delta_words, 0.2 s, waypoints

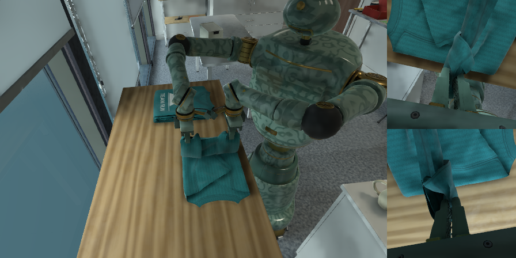R -51 628 624, 0 100 0, 11 0 -99, 4. L 127 629 641, 0 100 0, -11 0 99, 9. Base. Camera 1617, -3 68 74, 100 4 0

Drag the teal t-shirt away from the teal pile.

R right 2 down 6 near 5 tipaway 1 close 3 L right 2 down 6 near 5 tipaway 1 close 2
